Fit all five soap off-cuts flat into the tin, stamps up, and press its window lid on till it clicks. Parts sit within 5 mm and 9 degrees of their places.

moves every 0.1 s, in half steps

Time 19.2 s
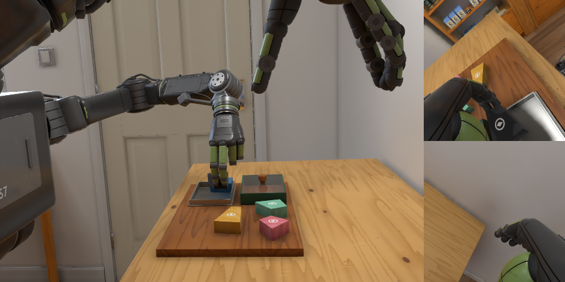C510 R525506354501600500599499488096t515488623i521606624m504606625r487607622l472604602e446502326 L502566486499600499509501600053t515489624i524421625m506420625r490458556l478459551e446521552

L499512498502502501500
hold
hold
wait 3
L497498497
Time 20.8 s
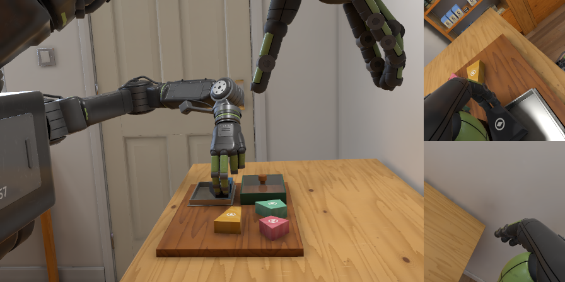C510 R525506354501600500599499488096t515488623i521606624m504606625r487607622l472604602e446502326 L502570484499600499509501600053t515489624i524421625m506420625r490458556l478459551e447522551

L498508499
L498508499
L501508498
L501508498
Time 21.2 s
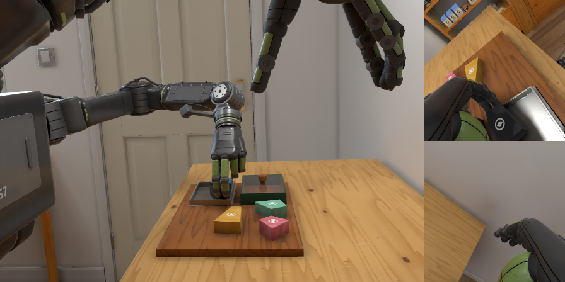C510 R525506354501600500599499488096t515488623i521606624m504606625r487607622l472604602e446502326 L502572484499600499509501600053t515489624i524421625m506420625r490458556l478459551e447523551

L499508498
L499504498
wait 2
L498500499t500490499i499505499m500505499r500499500
Lt500497500i500501500m500501500r500499500
Lt500501500i500499500m500499500r500501500
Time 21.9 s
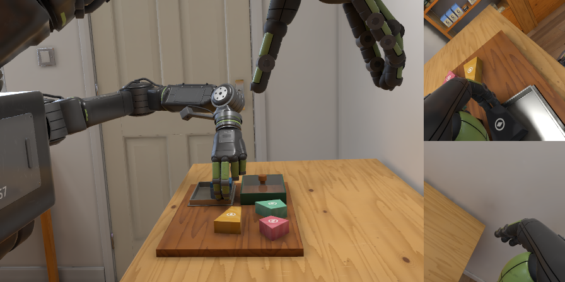C510 R525506354501600500599499488096t515488623i521606624m504606625r487607622l472604602e446502326 L502573484499600499509501600054t515490624i524421625m506420625r490457556l478459551e448524551

Lt500503500i500496500m500496500r500501500
Lt500505500i500495500m500495500
hold
Lt500501500i500496500m500497500r500501502l500501501
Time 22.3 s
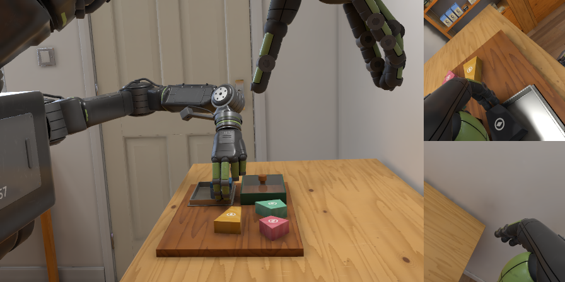C510 R525506354501600500599499488096t515488623i521606624m504606625r487607622l472604602e446502326 L502574484499600499509501600063t515494625i524416625m506416625r490458556l478459551e448524551

Lm500498500r500501506l501503503
Ll500502505
L498494499t500499500
L498488499r500500502l500500502
